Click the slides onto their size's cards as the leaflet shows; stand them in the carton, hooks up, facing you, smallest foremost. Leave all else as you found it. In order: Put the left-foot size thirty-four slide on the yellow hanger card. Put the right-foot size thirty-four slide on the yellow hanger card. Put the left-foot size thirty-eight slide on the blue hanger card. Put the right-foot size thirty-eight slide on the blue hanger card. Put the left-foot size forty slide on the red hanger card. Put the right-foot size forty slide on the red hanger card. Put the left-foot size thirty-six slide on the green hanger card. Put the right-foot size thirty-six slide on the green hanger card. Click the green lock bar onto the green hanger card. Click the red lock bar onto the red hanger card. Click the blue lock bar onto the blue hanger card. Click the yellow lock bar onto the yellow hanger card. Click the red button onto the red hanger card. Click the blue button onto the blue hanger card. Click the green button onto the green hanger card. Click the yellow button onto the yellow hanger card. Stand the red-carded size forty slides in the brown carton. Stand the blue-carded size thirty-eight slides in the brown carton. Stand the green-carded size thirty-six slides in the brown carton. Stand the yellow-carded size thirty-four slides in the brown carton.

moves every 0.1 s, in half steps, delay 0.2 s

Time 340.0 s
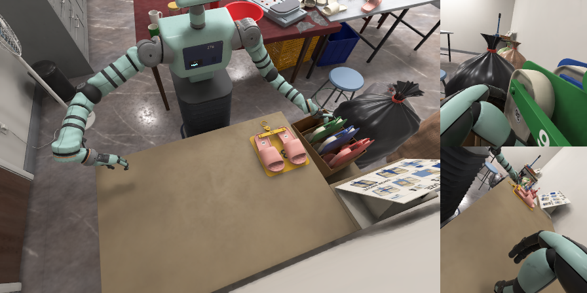C560 R397698335502600499600498509040t512513604i517566605m503566606e365659402 L666747423540556427413499451079t513509604i518418605m504417605e575710493

hold
L498496502500500500500t501484503i499511501m500508500
L499496504t500501500i500501500m500501500
Li500499500m500499500
Lt500501499i500498500m500498500
Lt501501499i500498500m500498500
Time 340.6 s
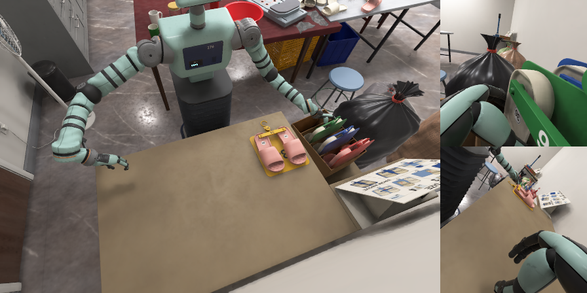C560 R397698335502600499600498509040t512513604i517566605m503566606e365659402 L666747423540556428413499451081t513511603i518417605m504416605e575710493

Lt501500499m500498500
hold
Lt500499500
Lt500498501
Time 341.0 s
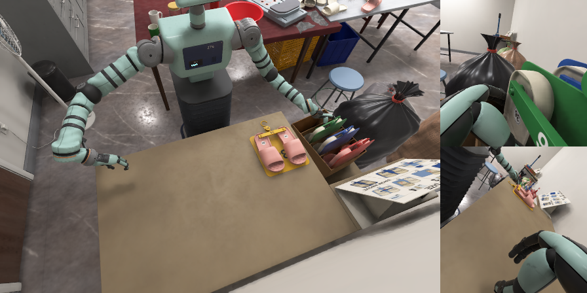C560 R397698335502600499600498509040t512513604i517566605m503566606e365659402 L666747423540556427413499451081t514512602i518414604m504414605e575710494

Lt500497502
Lt500497502
L499494504
L488480523t500496501
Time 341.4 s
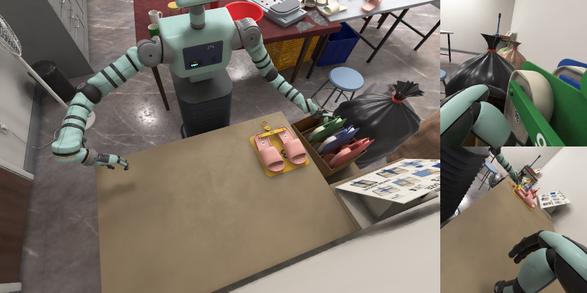C560 R397698335502600499600498509040t512513604i517566605m503566606e365659402 L666747423540556427413499451081t513511603i518414604m504413605e575710494

L478462545t500496501
L470442556i500500501e485498574
L468424559t500501499i500496499m500497500e488492577
L476410547t500503499i500496499e495486564
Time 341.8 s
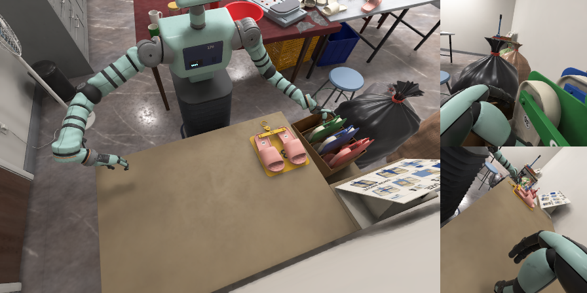C560 R397698335502600499600498509040t512513604i517566605m503566606e365659402 L662741429540556428413499451080t513507604i518414604m504413605e573711500

L484400533i500498499e507482548
L490396526t499503500i500499500e515478536
L492396522e519478527
L487396519502504498500e523474524
